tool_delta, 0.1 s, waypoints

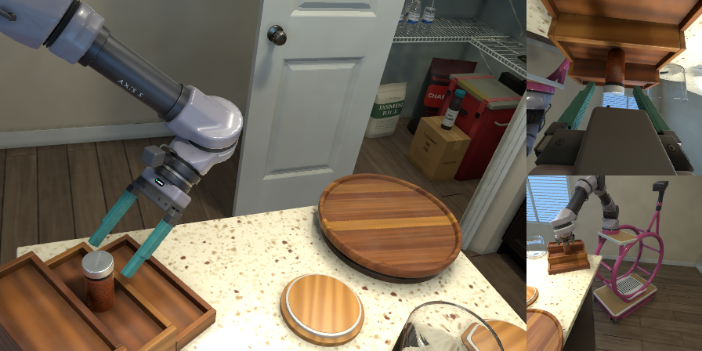R -152 575 536, -52 63 -58, 74 0 -67, 73. Camera 726, 8 59 80, 99 -13 0

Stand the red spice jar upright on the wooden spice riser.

R483500450500501501507
